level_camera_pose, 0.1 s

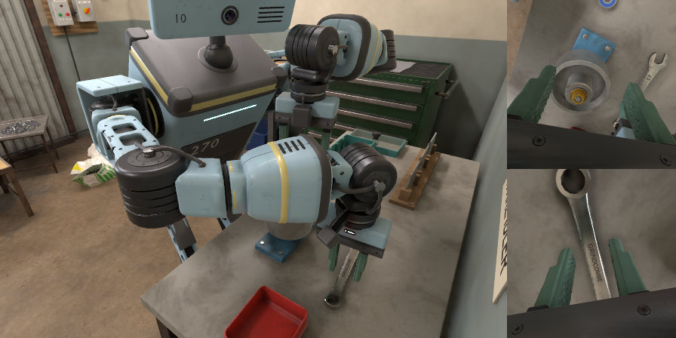R 165 440 388, 1 100 0, -85 1 52, 36. L 99 286 548, 0 100 1, 92 0 -39, 70. Base. Camera 1323, -1 50 86, 100 1 0
R541610347501600500415501552036 L525571387500600501592500461070 B500500500

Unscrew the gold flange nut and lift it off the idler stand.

R541601347501600500414501552036
